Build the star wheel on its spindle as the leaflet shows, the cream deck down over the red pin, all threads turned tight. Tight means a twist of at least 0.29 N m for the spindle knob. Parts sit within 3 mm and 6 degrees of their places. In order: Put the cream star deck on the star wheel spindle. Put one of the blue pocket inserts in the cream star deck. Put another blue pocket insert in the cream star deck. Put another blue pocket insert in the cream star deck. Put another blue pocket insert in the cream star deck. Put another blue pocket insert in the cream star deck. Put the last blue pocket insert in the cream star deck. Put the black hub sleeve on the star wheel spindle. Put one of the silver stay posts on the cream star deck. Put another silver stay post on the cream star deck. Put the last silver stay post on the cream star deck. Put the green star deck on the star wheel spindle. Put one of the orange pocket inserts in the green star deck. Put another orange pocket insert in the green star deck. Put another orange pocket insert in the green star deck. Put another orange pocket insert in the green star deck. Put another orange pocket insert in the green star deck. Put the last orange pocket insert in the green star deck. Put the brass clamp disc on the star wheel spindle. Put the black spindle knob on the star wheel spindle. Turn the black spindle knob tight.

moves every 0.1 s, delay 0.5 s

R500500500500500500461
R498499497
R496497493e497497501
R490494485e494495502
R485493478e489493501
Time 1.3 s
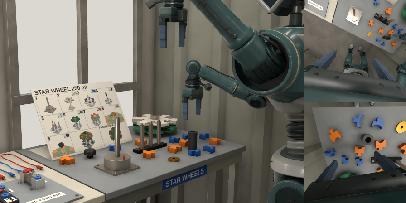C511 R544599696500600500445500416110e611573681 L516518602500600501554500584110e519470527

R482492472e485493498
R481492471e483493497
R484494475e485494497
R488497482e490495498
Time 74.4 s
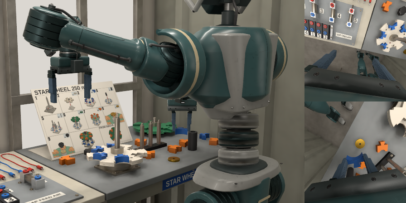C511 R523603642500600500401500484047e587531669 L437557558500600500571500571110e439502482

R462513469500465501500
R472516478500474500500
R484515488500485500500
R493511495500494501500
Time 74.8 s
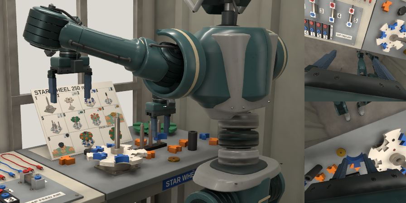C511 R502604625501600500432501427047e560532663 L437557558500600500571500571110e439503482

R498506499500498501500
hold
hold
hold
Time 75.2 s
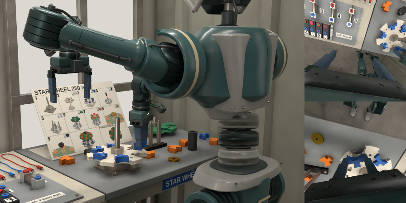C511 R488610613501600500472501404047e546536655 L437557558500600500571500571110e439503482

R501500500503501499500
R501500500508501498500
R501502500509500498500
R501504500
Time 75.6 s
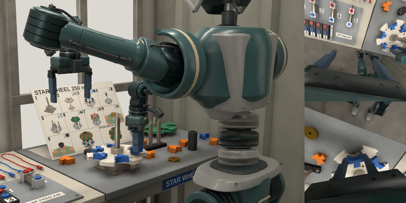C511 R487612612500600500475500403047e545537654 L437557558500600500571500571110e439503482

R501504500
R500503499499500500500
R499502499496500501500
R500503499493500502500
R500504501492500502500
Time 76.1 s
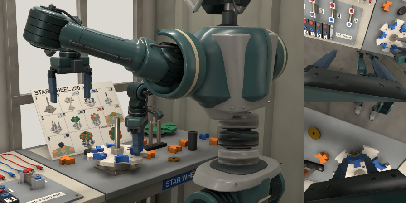C511 R487613612502600510475510404047e542536652 L437557558500600500571500571110e439503482

R500505501495500501500
R500505501
R500504500
R500503500
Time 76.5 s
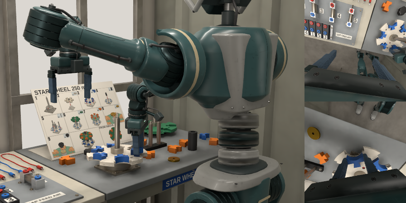C511 R487614612502600506475506403047e544537653 L437557558500600500571500571110e439503482

R500502500500500500512
hold
hold
hold
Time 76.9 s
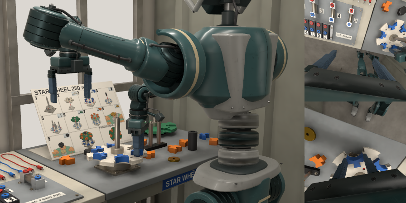C511 R488616613500600500474500403047e545539654 L437557558500600500571500571110e439503482

hold
hold
R500494501500501500500
R501488502500503500500
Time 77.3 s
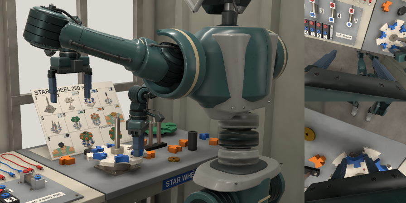C511 R488616613500600500474500403059e545539654 L437557558500600500571500571110e439503482

R504483506500510500500
R508482511500518500500
R512484518499529500500
R515489523499539499500
R518494526499545499500
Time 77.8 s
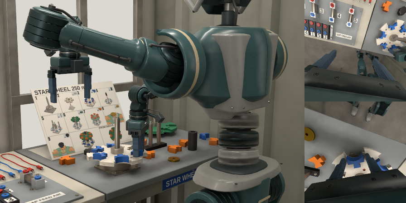C511 R488615613500600500474500404059e546538655 L437557558500600500571500571110e439503482

R519496527499546499500
R520496528499547499500
R519497528499547499500
R518497527499547500500
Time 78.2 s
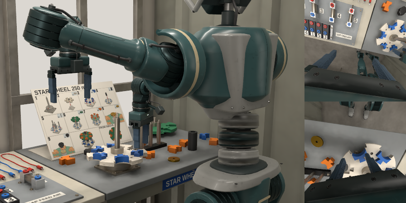C511 R491608618500600500445500417059e553535659 L437557558500600500571500571110e439503482

R518497527499547500500
R519498527499547500500e530497507
R519498528499547500500e530495506
R518498528499547500500
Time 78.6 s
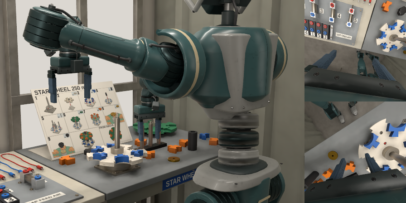C511 R499606630501600498405500469059e565535665 L437557558500600500571500571110e439503482

R518498528499547500500
R518498528500547501500
R518498529500547501500
R518499528500547500500
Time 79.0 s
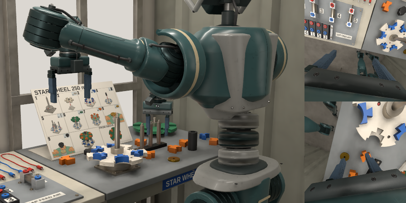C511 R507605641499600497407500536059e578534668 L437557558500600500571500571110e439503482

R518499529500547500500
R519499529500547501500
R519499529500547501500e522495498
R519499528500547501500
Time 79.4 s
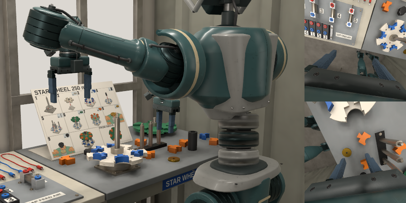C511 R515604653496600498450500587059e590534669 L437557558500600500571500571110e439503482

R519499528500547501500
R519500529501547501500
R519500529501547500500
R519502528501547500500
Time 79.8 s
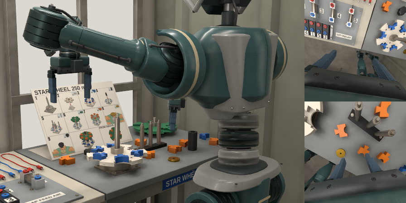C511 R522604665494600501516500599059e600534668 L437557558500600500571500571110e439503482

R520503529501547500500
R520504528501547500500
R520505528501547500500e505497499
R519506528501547500500
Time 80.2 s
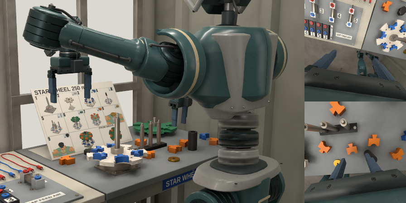C511 R530603677495600505574500567059e606533667 L437557558500600500571500571110e439503482

R519506528501547500500
R520507527501547500500
R520507528501547500500
R520507527500547499500
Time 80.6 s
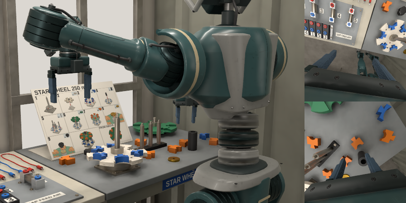C511 R539605689500600508600500505059e609533666 L437557558500600500571500571110e439503482

R519507527500547499500
R519507527501547499500
R519507526501547499500
R519508526500546499500
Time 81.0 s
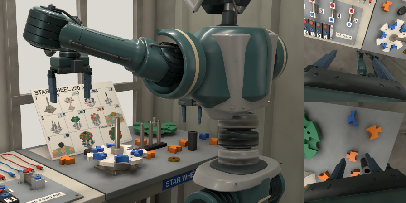C511 R547607700505600508581500441059e609534666 L437557558500600500571500571110e439503482

R519510526500544499500
R515512522500538499500
R511513516500530499500
R507512510500519499500
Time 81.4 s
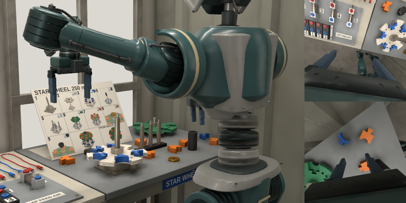C511 R555610712510599503526500403059e606537667 L437557558500600500571500571110e439503482

R504509505501509500500
R501505502501503500500
R501502501
hold
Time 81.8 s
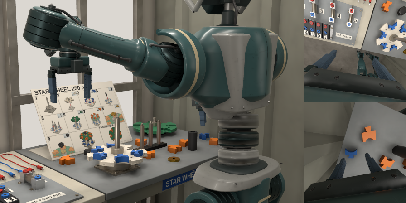C511 R561614721511599496472499404059e601539667 L437557558500600500571500571110e439503482

hold
R501503499
R501506499
R501511499500501500500
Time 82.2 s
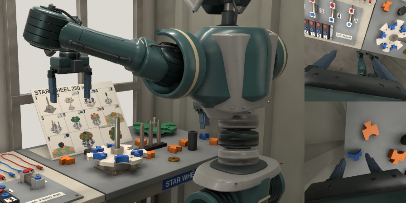C511 R563618724511599494455500411059e597541667 L437557558500600500571500571110e439503482

R501515499
R501517499
R500516500
R500513500
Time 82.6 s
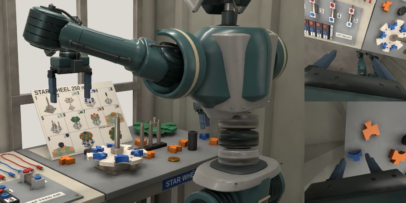C511 R564619723511599495455500411059e597542667 L437557558500600500571500571110e439503482

R499509500
hold
hold
hold
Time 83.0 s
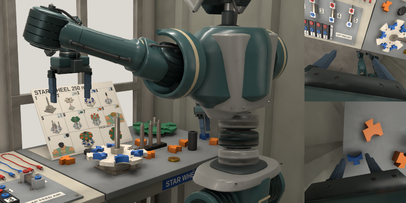C511 R564625723511599494454500411059e595545666 L437557558500600500571500571110e439503482

R501500500500500500477
hold
R500500500
hold
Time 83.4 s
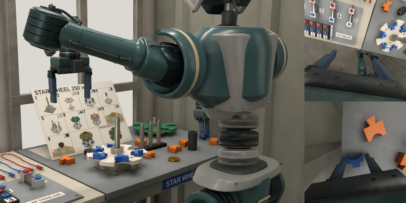C511 R564628723511599495454500411059e594546666 L437557558500600500571500571110e439503482

hold
hold
hold
hold
R499495499500499500500
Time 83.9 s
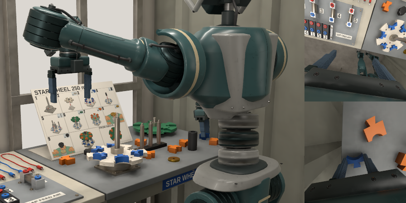C511 R564628723511599495454500411047e594546666 L437557558500600500571500571110e439503482

R496488496500497500500
R490479488500492500500e515484503
R482473479500486500500
R472468469500479500500
R465468462499474500500
R462469458499471500500
R460470456499470500500
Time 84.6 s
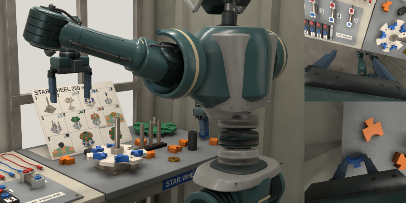C511 R562623721511599495459500409047e597543667 L437557558500600500571500571110e439503482

R459473455500469500500
R458478454500468500500
R457485453499468500500
R456490452499468500500e472497503
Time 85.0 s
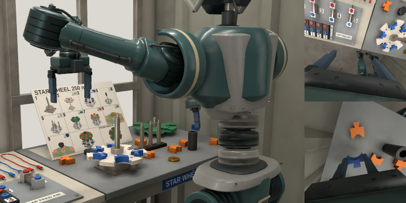C511 R549610706512599499493500400047e602536667 L437557558500600500571500571110e439503482

R455493451500471500500e467498502
R455495451500475500500e461501500
R455497451500482500500e459501498
R455498451499489501500
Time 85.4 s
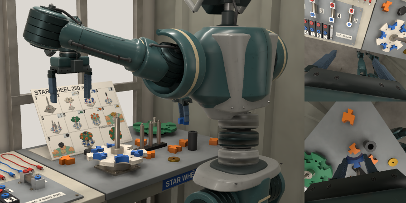C511 R532601687511599505538500407047e597534668 L437557558500600500571500571110e439503482

R456499450
R455499450500499500500
R456501450
R458503453
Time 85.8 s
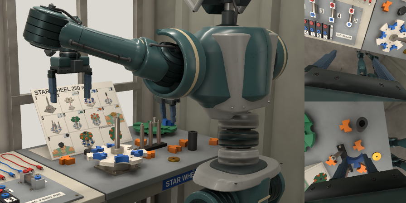C511 R513599667509599509568500427047e581534668 L437557558500600500571500571110e439502482

R465510461
R473517470
R484524482
R492526491
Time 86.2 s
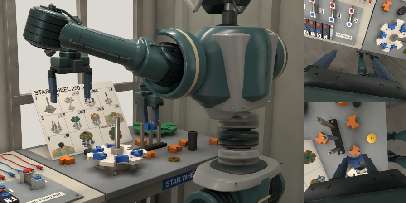C511 R494598646509599509571500430047e560536663 L437557558500600500571500571110e439502482

R498522498
R500515499
R500507500
hold
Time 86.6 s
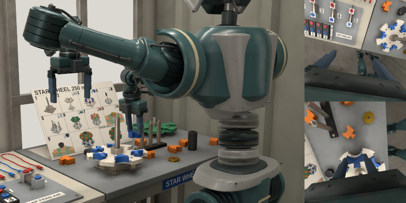C511 R483605633509599509571500430047e546540654 L437557558500600500571500571110e439502482

hold
hold
R501500501502500503500
R501500501506500507500
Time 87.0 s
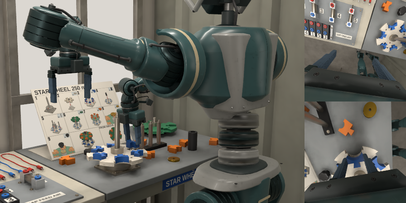C511 R482612632509599509571500430047e546544653 L437557558500600500571500571110e439502482

R501501501506500507500
R501503501
R501504500
R501504499500500499500
R501503499498500497500
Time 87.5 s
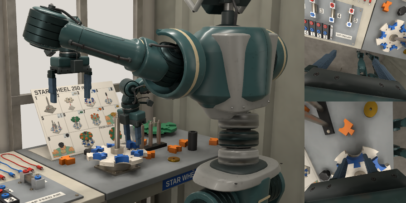C511 R482612632504599513571506430047e547544654 L437557558500600500571500571110e439502482

R500503500495500495500
R499503500493500494500
R499505500
R499505501
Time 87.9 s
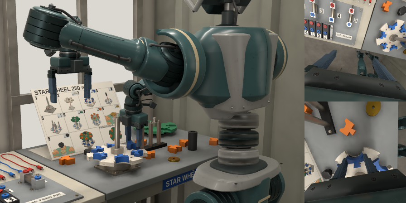C511 R483613632502599515571510430047e548544654 L437557558500600500571500571110e439502482

R500505500
hold
R500501500500500500512
hold
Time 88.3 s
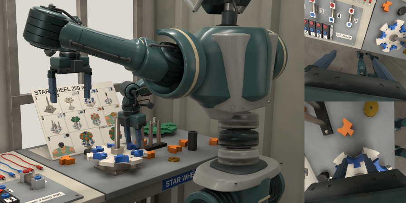C511 R482615632508599508571500429047e547545653 L437557558500600500571500571110e439502482

hold
hold
hold
hold
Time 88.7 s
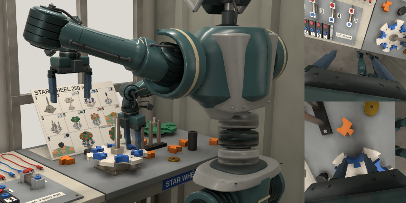C511 R482616632508599508571500429051e546546653 L437557558500600500571500571110e439502482

R500493500
R500485501
R502474502
R507467505500500500492
R518467514e520480517
R529472522499500501500e533482522
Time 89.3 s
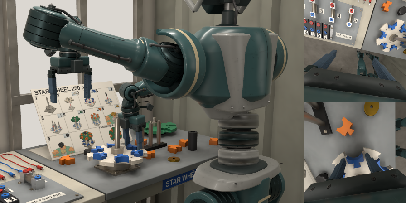C511 R482616632508599508571500429059e547546653 L437557558500600500571500571110e439502482

R542481532498500501500e548487525
R550488538498501502500
R554494540498501502500
R555497540497500501500
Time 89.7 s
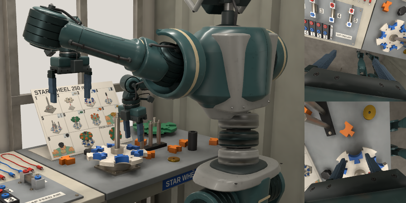C511 R484604634508599508571501430054e550539657 L437557558500600500571500571110e439503482

R555500541497500501500
R555501542498500502500
R555503541498500502500
R553506539498500502500
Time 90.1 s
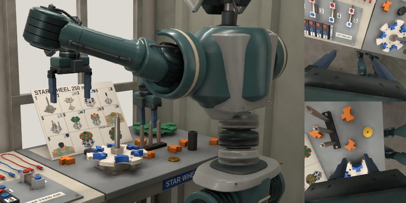C511 R502597648505600506570501429051e574535667 L437557558500600500571500571110e439503482

R546511534e544495490
R536513527499501501500e532495491
R522513517
R511511509
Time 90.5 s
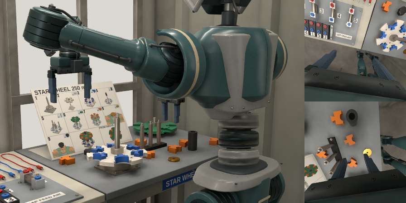C511 R525597665502600503571501429051e601534668 L437557558500600500571500571110e439503482

R504506503
R501502501500500500500
hold
hold
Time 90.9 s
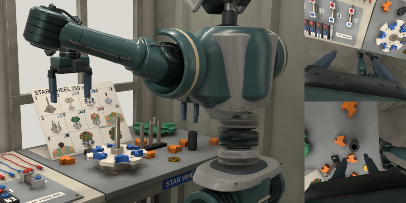C511 R543601678500600500570500429051e615532664 L437557558500600500571500571110e439503482

hold
hold
R499500500
hold
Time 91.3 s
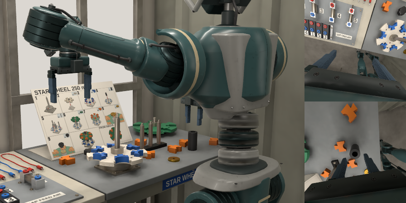C511 R544603679500600500570500429051e616533664 L437557558500600500571500571110e439503482

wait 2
R500506500
R500514500
R500523500
R501527501
R501523501
R500516500
R500508500
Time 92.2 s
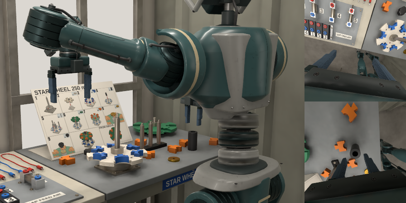C511 R544605679500600500570500429051e615533664 L437557558500600500571500571110e439502482

hold
hold
R500499500500500500477
hold
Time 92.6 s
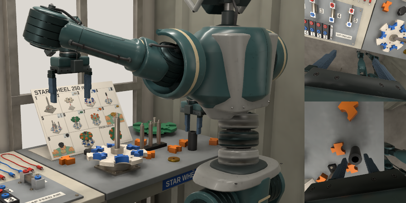C511 R544615679500600500570500429051e613537664 L437557558500600500571500571110e439502482

hold
hold
hold
hold
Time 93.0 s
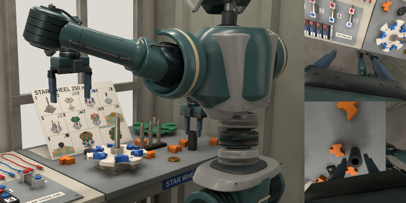C511 R544616679500600500570500429051e613537664 L437557558500600500571500571110e439502482

R498494499
R496488497
R489477491
R481470484
R470464476
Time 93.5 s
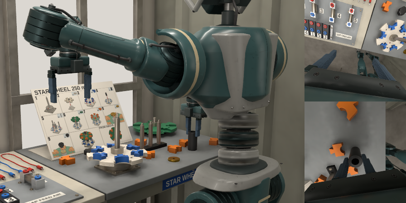C511 R544616679500600500570500429039e613537664 L437557558500600500571500571110e439502482

R462463470e470490509
R459463467e463490509
R457463466
R457464465500499500500
